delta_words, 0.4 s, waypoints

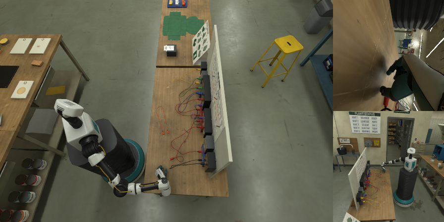R -102 1548 273, 36 64 68, -88 0 47, 19, tips 15 23 124, 15 70 126, 7 44 73, -10 40 65, -21 39 59. Base. Camera 1562, -4 88 47, 100 5 0

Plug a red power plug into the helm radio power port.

R up 4 near 1 open 1t500500500i501500500m500500501r500500501l500500501 B500500500
